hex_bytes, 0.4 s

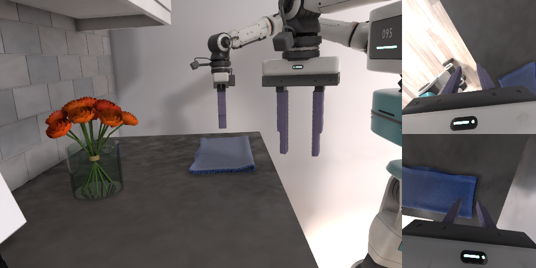R 60 213 1046, -1 100 -6, 7 6 100, 46. L 178 175 587, 0 100 0, -89 0 45, 46. Camera 276, -1 23 97, 100 6 0

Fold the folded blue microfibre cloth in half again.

7D581E7FB814801803A467FE801800800800801A33
